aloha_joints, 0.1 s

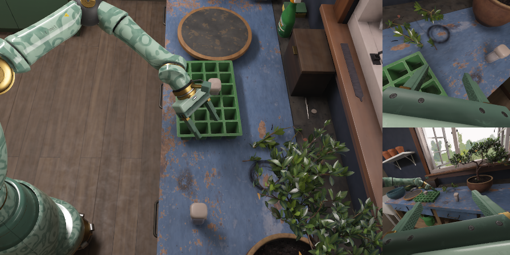R joints 43 29 -31 137 -133 59 -10, 399 3 1224, 36 93 -7, 93 -36 -2, 110. L joints 49 98 -66 87 -76 29 -25, 453 644 1013, 69 4 -72, 6 -100 0, 76. Torso joints 365. Camera 810 151 1995, -34 40 -85, 71 70 4
[0.861, 1.718, -1.156, 1.522, -1.334, 0.511, -0.439, 0.69, 0.744, 0.512, -0.535, 2.395, -2.326, 1.038, -0.175, 1.00, 0.365]

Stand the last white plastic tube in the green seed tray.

[0.898, 1.641, -1.135, 1.476, -1.244, 0.610, -0.699, 0.69, 0.744, 0.512, -0.535, 2.395, -2.325, 1.038, -0.175, 1.00, 0.365]
